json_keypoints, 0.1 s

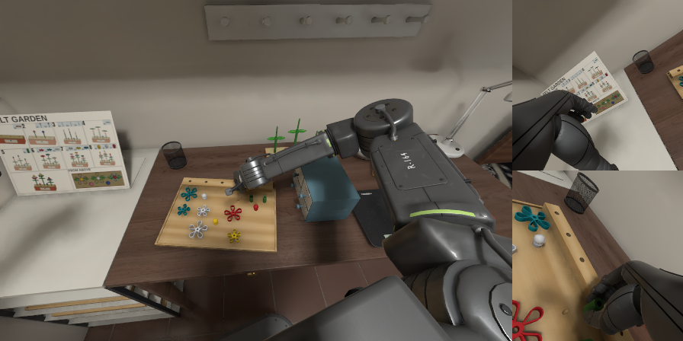R 536 -125 66, 1 0 -100, 100 7 1, 7, tips 13 29 104, 20 49 105, 5 48 105, -8 34 51, -18 34 46. L 459 337 352, 0 0 -100, -100 0 0, 81, tips 13 10 103, 18 -89 104, 3 -90 105, -11 -90 102, -24 -88 86. Base. Head -21 46. Camera 129 -27 594, 65 -25 -72, -35 -93 0
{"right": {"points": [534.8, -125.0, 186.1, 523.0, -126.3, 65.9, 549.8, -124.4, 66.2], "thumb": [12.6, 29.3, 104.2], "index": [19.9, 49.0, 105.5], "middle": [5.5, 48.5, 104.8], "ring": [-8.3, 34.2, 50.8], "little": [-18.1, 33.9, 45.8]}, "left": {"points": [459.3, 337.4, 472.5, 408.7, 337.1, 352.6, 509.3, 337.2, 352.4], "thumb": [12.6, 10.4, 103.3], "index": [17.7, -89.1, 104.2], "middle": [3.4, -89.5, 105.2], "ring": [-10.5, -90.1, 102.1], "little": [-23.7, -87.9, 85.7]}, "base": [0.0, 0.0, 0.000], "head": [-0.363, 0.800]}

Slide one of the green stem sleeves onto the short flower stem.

{"right": {"points": [540.4, -172.4, 214.3, 538.4, -173.1, 93.9, 558.4, -174.5, 95.2], "thumb": [13.1, 34.1, 102.8], "index": [19.2, 45.9, 104.5], "middle": [5.4, 46.4, 103.8], "ring": [-8.3, 35.2, 49.8], "little": [-17.9, 33.9, 45.6]}, "left": {"points": [458.8, 336.5, 472.9, 408.3, 336.4, 352.9, 508.9, 336.5, 352.8]}, "base": [0.2, 0.0, 0.001]}
